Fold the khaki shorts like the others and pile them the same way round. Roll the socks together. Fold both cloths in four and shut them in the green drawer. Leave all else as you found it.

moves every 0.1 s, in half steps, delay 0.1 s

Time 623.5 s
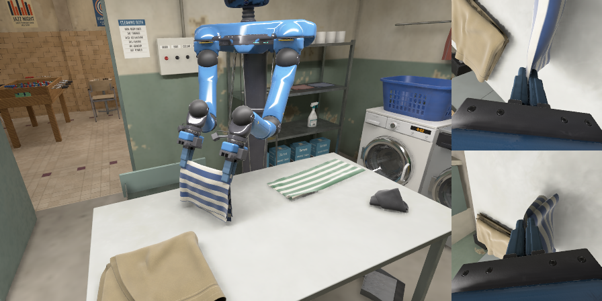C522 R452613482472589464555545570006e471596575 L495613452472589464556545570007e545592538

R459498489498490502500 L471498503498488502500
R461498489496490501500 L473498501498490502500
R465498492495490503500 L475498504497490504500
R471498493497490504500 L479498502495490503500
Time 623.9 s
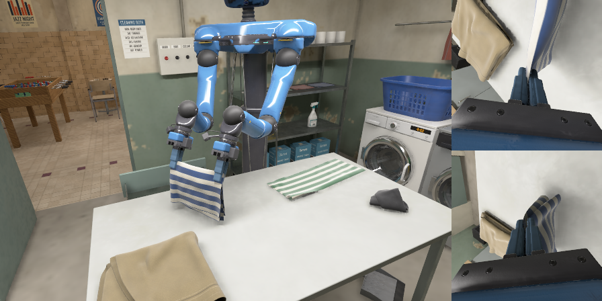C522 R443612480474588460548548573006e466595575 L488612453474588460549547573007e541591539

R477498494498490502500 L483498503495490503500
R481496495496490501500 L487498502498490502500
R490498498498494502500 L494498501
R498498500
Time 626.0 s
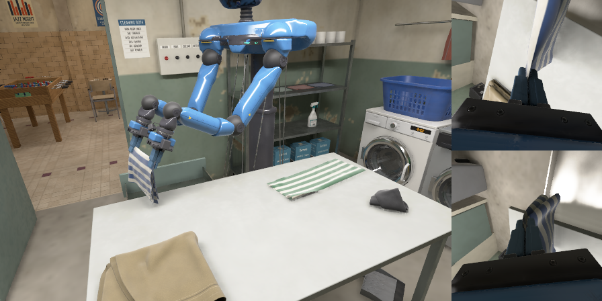C522 R385612527460587470568550553006e447596606 L418612485460587470569550552007e503591544

B500500439
B500500447
B500500457
B500500469
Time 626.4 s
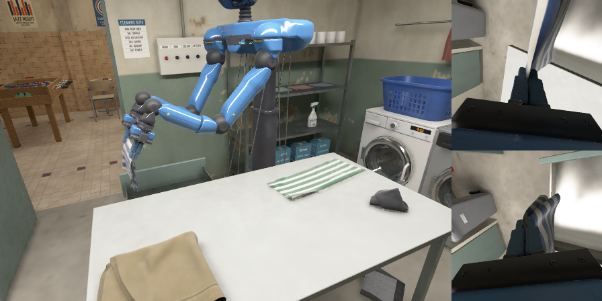C522 R368612556455587478577550539006e444596622 L392612509456587478578550538007e487591551

B500500481
hold
hold
hold
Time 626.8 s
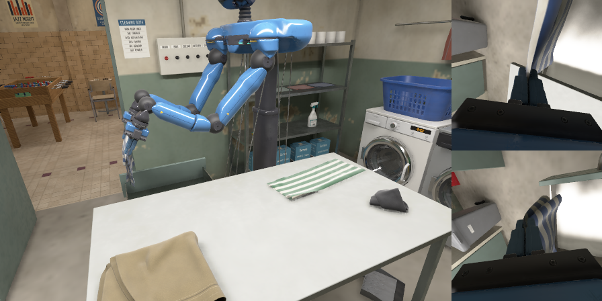C522 R364612567454587480580550534006e444596628 L385612518454587480580550533007e482591554

L500500500
hold
hold
hold
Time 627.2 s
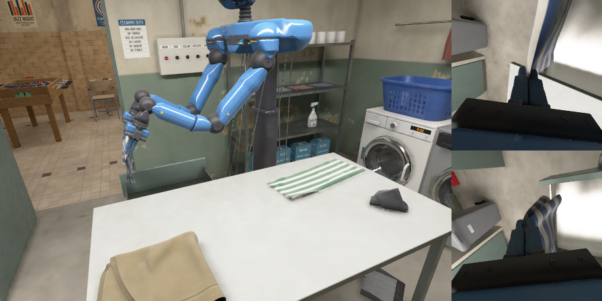C522 R364612566454587481580550534006e444596627 L385612518454587481580550533007e482591554

hold
hold
hold
hold
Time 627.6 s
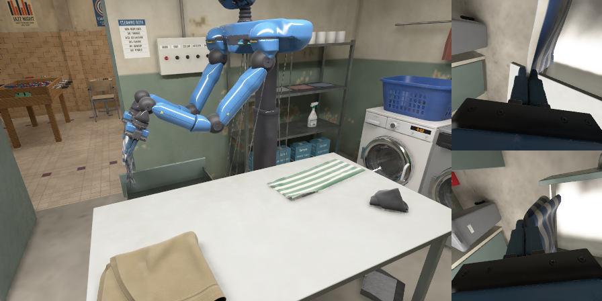C522 R364612566454587481580550534006e444596627 L385612518454587481580550533007e482591554

R500500500 L500500500
R495508495499500504500 L495508495499500504500
R488516488497500506500 L488516488497500506500
R485524483497500506500 L485524483497500506500
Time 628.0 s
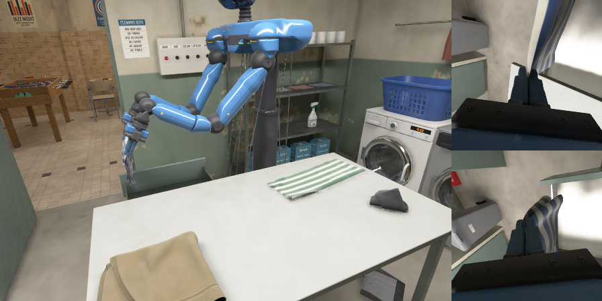C522 R363614565452586480579552534006e444596627 L384614517453586480579551533007e482591553

R481526480497500508500 L481526480497500508500
R480530478497500508500 L481530480497498508500
R479532480497500508500 L481532480497498508500
R481532482497500508500 L481532480497500508500
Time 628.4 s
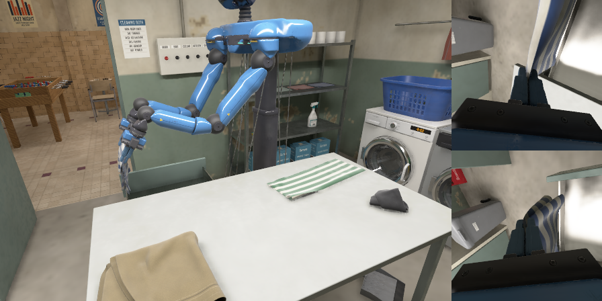C522 R359620561448583478576556533006e444596627 L380620513449583478576556532007e483591553

R482532485497500508500 L483532483497500508500
R486534487497498508500 L486532487497500508500
R489534492497498508500 L489532492499500508500
R491534496497500506500 L491534494499500508500
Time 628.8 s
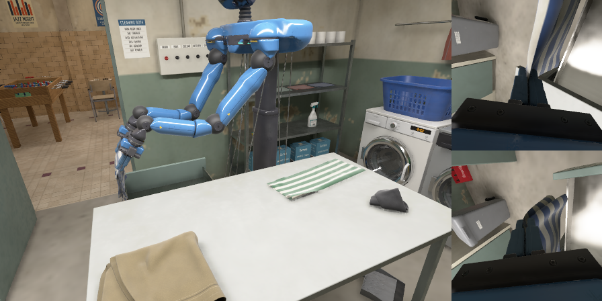C522 R355628557444579476573561532006e444595627 L376628509444579476573561531007e483591552

R492534497497500506500 L492536497497500506500
R494536497497500506500 L494538499497500506500
R494538497497500504500 L494538499497500506500
R496538499497500504500 L496538499497500506500
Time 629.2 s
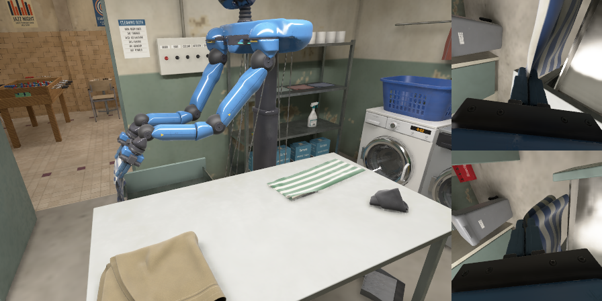C522 R353636557441577474570564531006e445596627 L374636508441576475570564530007e483591552

R496538499497500506500 L496536499
R498538500497500506500 L498536500499500504500
R500534500497500506500 L498532500497500506500
R504532503 L506532501
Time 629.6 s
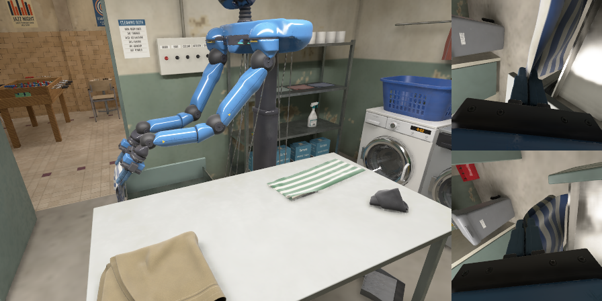C522 R352645556438574473568567529006e446597628 L373645508438574474568567529007e483592552

R509528504500500500500 L511528504
R519526507 L519526507
R528524513 L527526511
R532524514500500498500 L532526514502500498500
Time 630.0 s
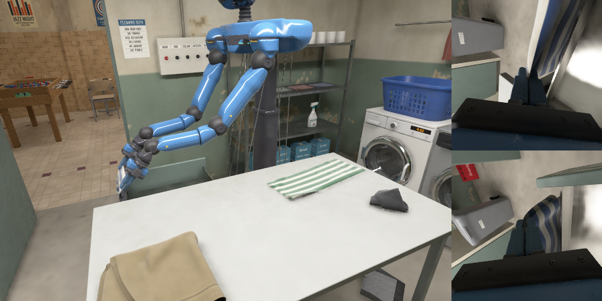C522 R355652558438574473568568529006e447598629 L376652509438573473567568529007e486594553

R532524514 L534524516
R530526513502500498500 L530526513500500498500
R528528511502500498500 L526528513500500498500
R527528511501500496500 L525528510501500496500
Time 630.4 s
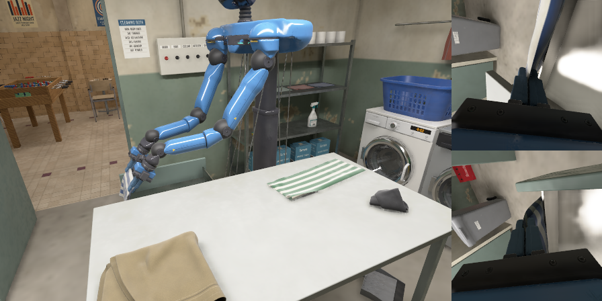C522 R362657561439575474568566530006e452602633 L383657512439574474568567530007e492599555

R524530512501500496500 L525528510501500496500
R523530510503500496500 L525530510503500496500
R525530510503500496500 L525530510503500496500
R525528510501500496500 L527530511501500496500
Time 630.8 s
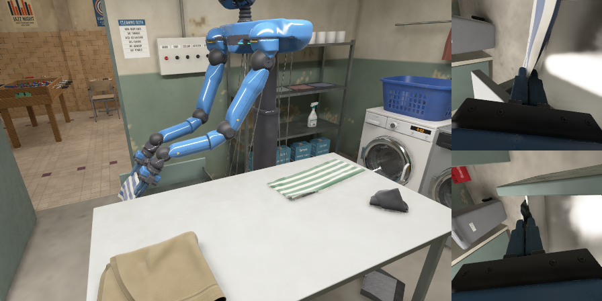C522 R367664563441577475570564531006e455604635 L388664515441576475570564530007e496601557

R525528510501500496500 L525530510501500496500
R525530510501500496500 L523528510503500496500
R527532511503500496500 L527530511503500496500
R528532513503500496500 L528532511501500496500
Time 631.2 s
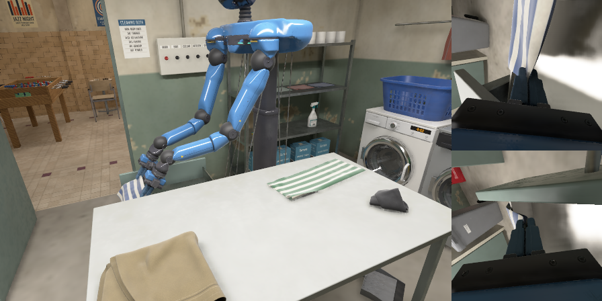C522 R373671565443579475572562531006e458606637 L394671517443579476572562531007e499603558

R528532513501500496500 L528534513501500496500
R528534513501500496500 L528534513503500496500
R527532511503500496500 L527530511503500496500
R523526510503500496500 L523526510501500496500
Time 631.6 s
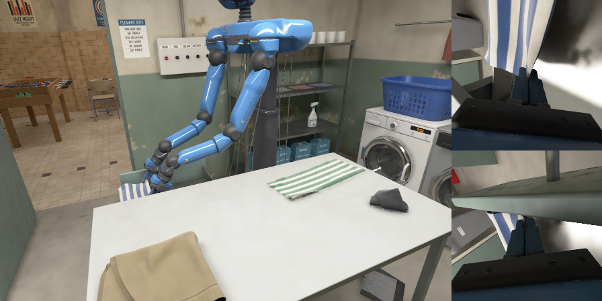C522 R379679568446581476574559532006e461608639 L400678520445580477574559532007e503605560

R519520507501500496500 L517520507501500496500
R511512504 L509510504
hold
hold
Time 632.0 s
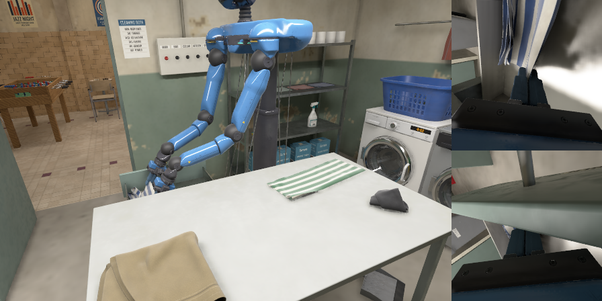C522 R382682569447582477575558532006e462608640 L403682521447582477575558532007e504606560

hold
hold
hold
R498498500
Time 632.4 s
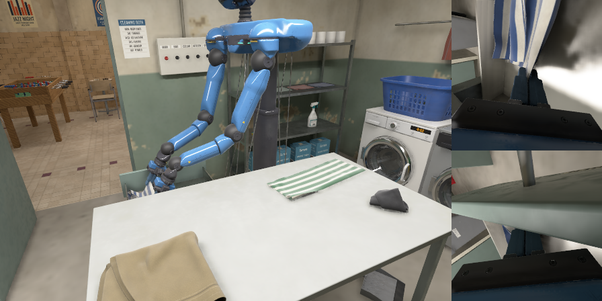C522 R382682569447582477575558532006e462608640 L403682521447582477575558532007e505606560

hold
hold
hold
R500484500500500498500 L500486500500500498500
R498470500 L498472500
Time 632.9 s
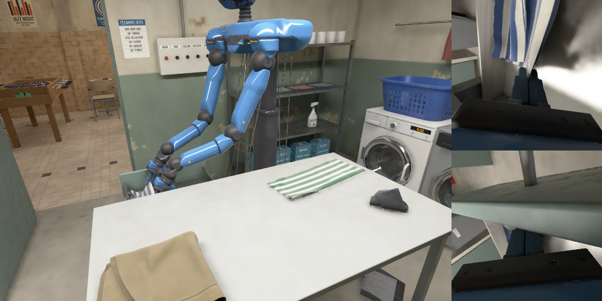C522 R382682569447582477575558532006e462608640 L403682521447582477575558532007e504606560

R498462500503500496500 L498462500502500498500
R498460500 L498460500503500496500
R496458497500500498500 L496458497501500496500
R494460497501500496500 L494460497501500496500
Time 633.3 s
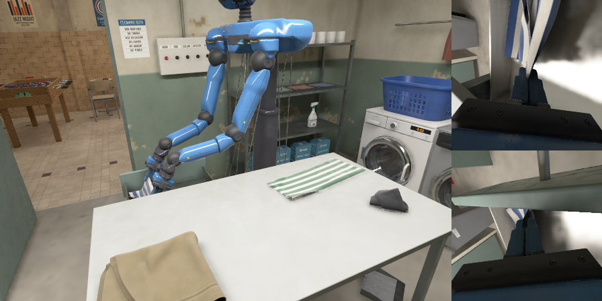C522 R382674569449583478576556533006e463608641 L403675521449583478576556533007e506607561

R491462496503500496500 L492464497503500496500
R487464496503500494500 L487464496503500494500
R483466493503500494500 L483466493501500494500
R481468491503500494500 L479468492501500494500
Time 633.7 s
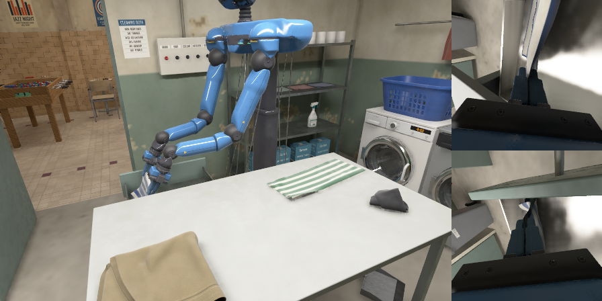C522 R380666568452585479578553534006e461608640 L401666520452585479578553534007e503606560

R477470490503500494500 L479470492503500494500
R475470491501500494500 L475468490503500494500
R475470490501500492500 L476472488503500492500
R475474490503500492500 L475474490503500492500
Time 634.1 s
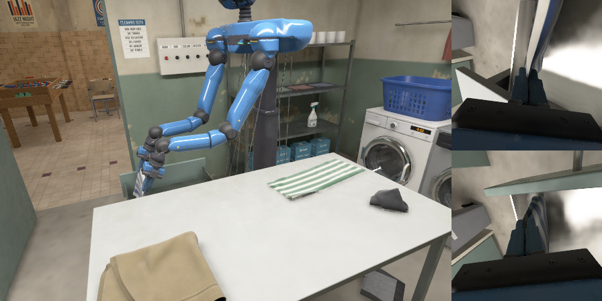C522 R375659566456587480580549535006e456605636 L396659518455587481580549535007e497602557

R472476487505500493500 L472474489504500491500
R470476487506500491500 L468476486504500491500
R472478489504502489500 L472478487504500491500
R477484492504500491500 L479484490504500491500
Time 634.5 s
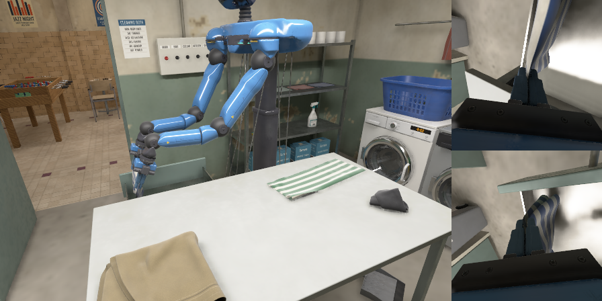C522 R368654563461591483583542536006e448599629 L389654515461591483583542536007e487594553

R489490496503500494500 L489490496503500494500
hold
R502498500 L502498500
hold
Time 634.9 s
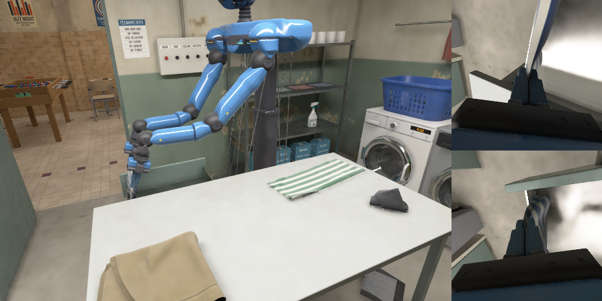C522 R365652562466593486585537537006e443595626 L386652514466593485585537537007e481589551

hold
hold
hold
hold
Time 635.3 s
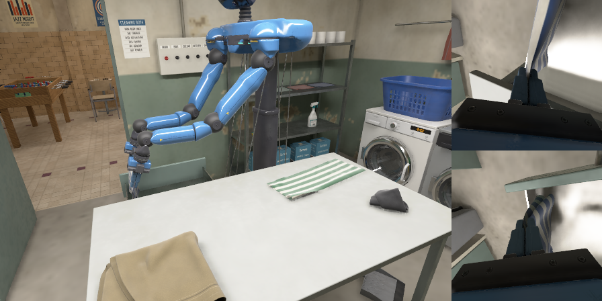C522 R365651562466593485585537537006e443594626 L386652514465593485585538537007e481589551

hold
hold
hold
hold
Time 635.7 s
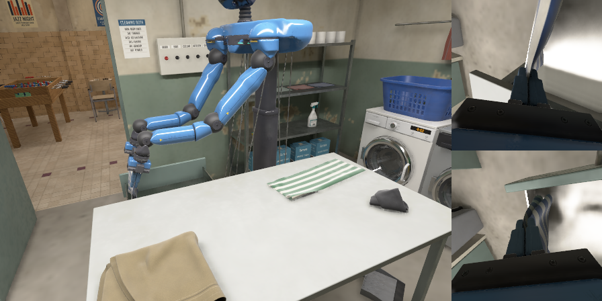C522 R365651562466593485585537537006e443594626 L386652514465593485585538537007e481589551

R500500500
hold
hold
hold
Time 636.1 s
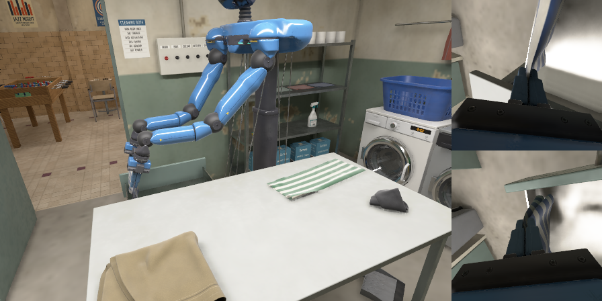C522 R365652562466593486585537537006e443594626 L386652514465593485585538537007e481589551

hold
hold
hold
hold
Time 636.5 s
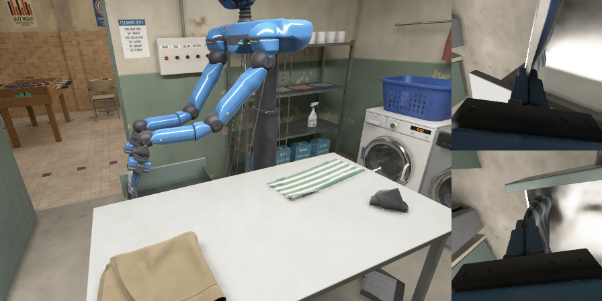C522 R365652562466593485585537537006e443594626 L386652514465593485585538537007e481589551

hold
hold
hold
hold
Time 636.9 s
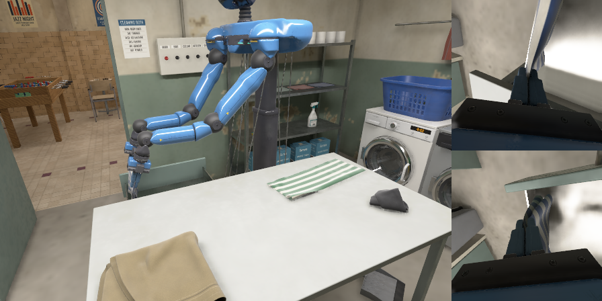C522 R365651562466593485585537537006e443594626 L386652514465593485585538537007e481589551

R498514500497500504500 L496514499500500502500
R496528497497500506500 L494528499497500506500
R500530500497500506500 L500530500497500506500
R508524503 L509526504499500504500
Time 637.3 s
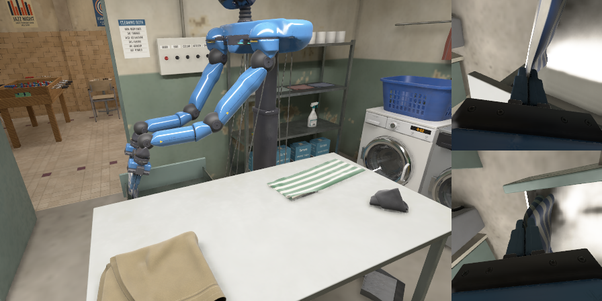C522 R365655562464592484584540536006e443595626 L386655513464592484584540536007e481589551

R519522509499500504500 L519520507499500504500
R527518511499500506500 L527518511497500504500
R530518513497500504500 L530518513497500504500
R528518513 L528518513499500504500
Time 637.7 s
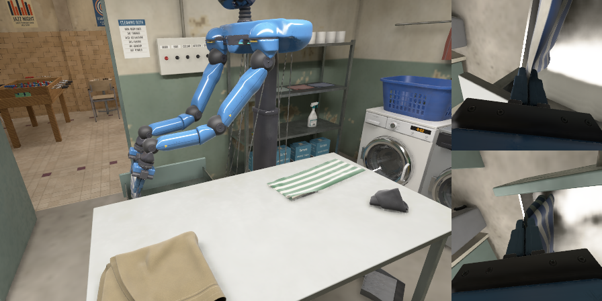C522 R368660563461590483583543536006e448599629 L389660515461591483583542536007e486594553

R527520511500500502500 L526520513499500504500
R523522510499500504500 L525522510
R523522510 L523522510500500502500
R525520510500500502500 L523520510
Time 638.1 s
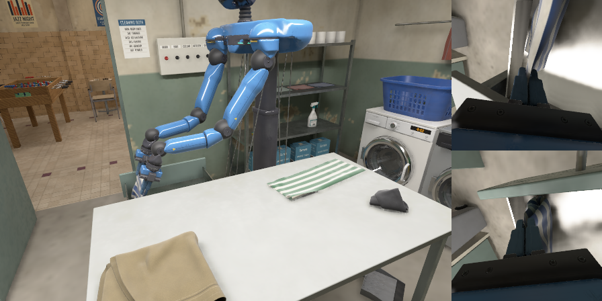C522 R374665566459589482582545535006e453603634 L395665518459589483582545536007e493600556

R525520510 L525522510498500502500
R525522510498500502500 L525520510
R523522510 L523522510500500502500
R523522510500500502500 L523522510500500502500
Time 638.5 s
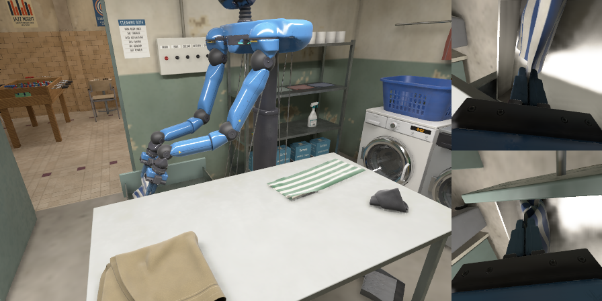C522 R379669568458589482582546535006e458606637 L400670520458589482582546535007e499603558

R523522508 L523524510
R523524510 L523524510
R521524510 L523524508
R523524510 L523524508
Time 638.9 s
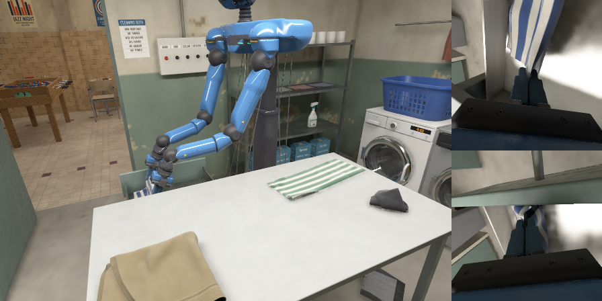C522 R384675570457588481581547535006e462608640 L405675522457588481581547535007e504606560

R523524510 L521524510
R521524510 L521524510
R523528510 L523526510
R523528510 L525528510
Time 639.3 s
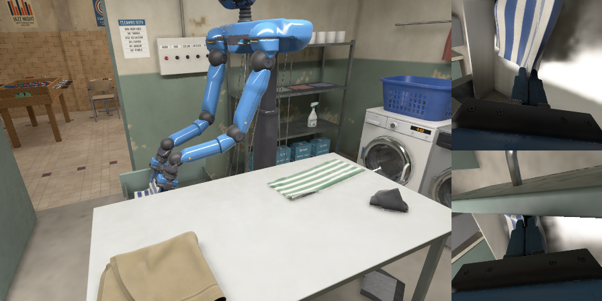C522 R389680572457588482581547535006e465609643 L410680524457588481581547535007e508608562

R521526510 L521526510
R517522507 L517520507
R509510504 L509512504
R504502501
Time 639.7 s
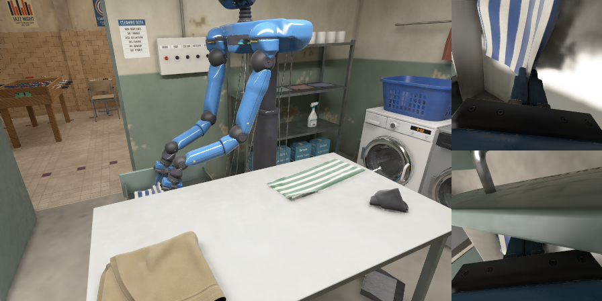C522 R394686574457588481581547535006e467610644 L415686526457588481581547535007e511609563

hold
hold
hold
R506500503 L508500503
R513500506 L513500506
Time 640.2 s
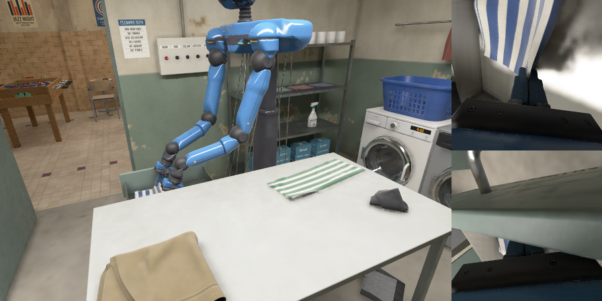C522 R394687574457588481581547535006e467610645 L415687526457588481581547535007e511609563

R517502509 L517502507
R519502509 L519502507
R517502507 L517502507
R513502504 L513502506
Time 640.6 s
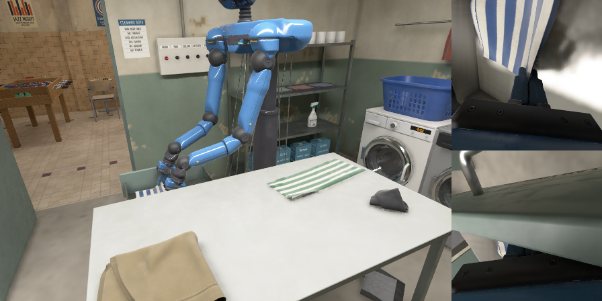C522 R397687576457588481581547535006e470611647 L418687528457588481581547535007e515611564

hold
hold
hold
hold
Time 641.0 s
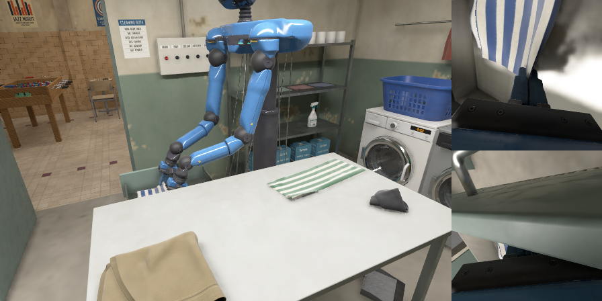C522 R399687576457588481581547535006e471612648 L420688528457588481581547535007e517611565

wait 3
R502500502500500500504 L502500500500500500503
R504500503500500500516 L504500501500500500515
R506498503 L506498503
R508498503500500500525 L508498503500500500526
R509498504 L511500504
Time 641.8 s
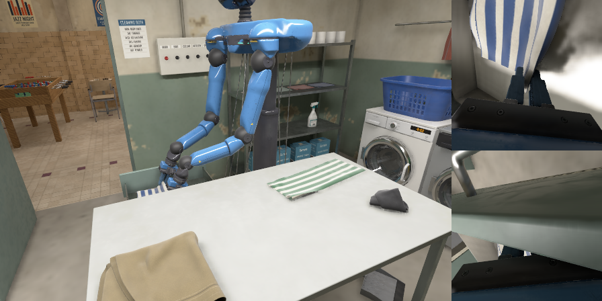C522 R400687577457588482581547535022e471612649 L421687529457588481581547535022e518611565

R511498504500500500510 L513498504500500500510
R517498507 L515496507
R521498510500500500504 L519498509500500500504
R523494510 L525496510
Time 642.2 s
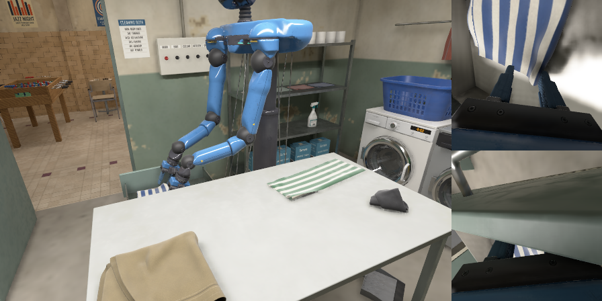C522 R403687578457588482581547535044e473613651 L423687530457588481581547535044e521612567

R528492513 L526492513
R530488513 L530488513
R532484514500500500504 L532482514500500500504
R530472513 L532472514
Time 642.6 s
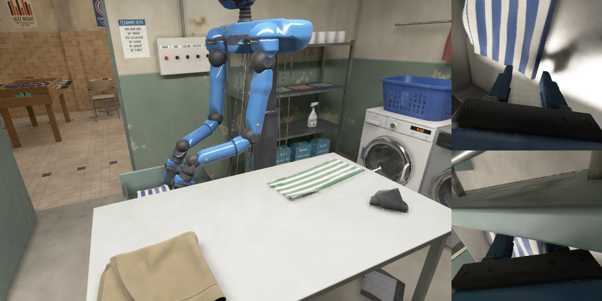C522 R408685581457588481581547535048e477614656 L429685532457588481581547535048e528614569

R528462513500500500504 L528462513500500500504
R523450510 L523450510
R517438507500500500504 L517440507500500500504
R511430504 L511430506
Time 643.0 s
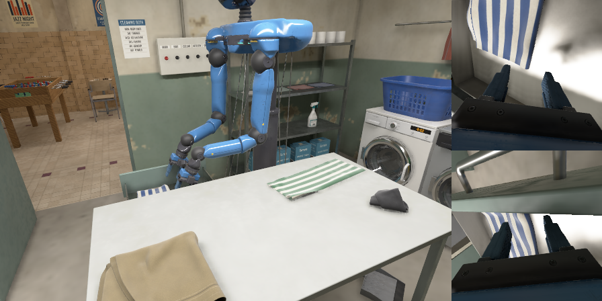C522 R415677583457588481581547535056e482614662 L436677535457588481581547535056e536614572

R508426503500500500504 L508424503500500500504
R504422501 L502422500
R500424500500500500504 L500424500500500500504
R498428500 L498428500
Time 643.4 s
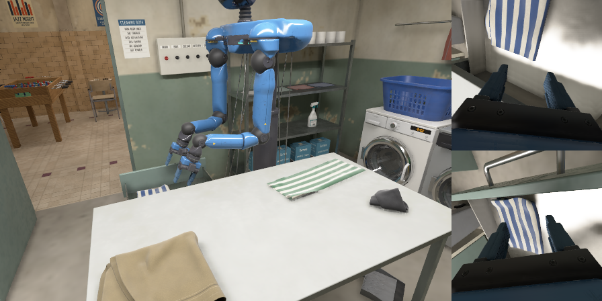C522 R417660584457588481581547535064e483614664 L438660536456588481581547535064e539614573

R498436500 L498438500
R500462500 L500462500
R500490500 L500488500
hold
